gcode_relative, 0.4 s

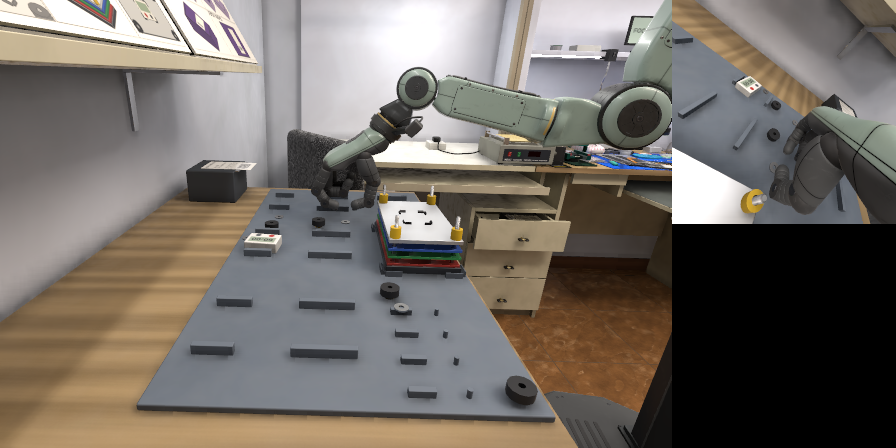R 661 -10 33, 0 0 -100, 100 9 0, 10, tips 23 36 129, 24 77 131, 8 52 90, -13 48 80. Base. Camera 569 716 281, 14 -92 -36, -99 -16 3

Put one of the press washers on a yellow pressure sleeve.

G91 G1 X0.8 Y-0.6 Z-12.2 A0.0 B0.0 C0.0 S10.2
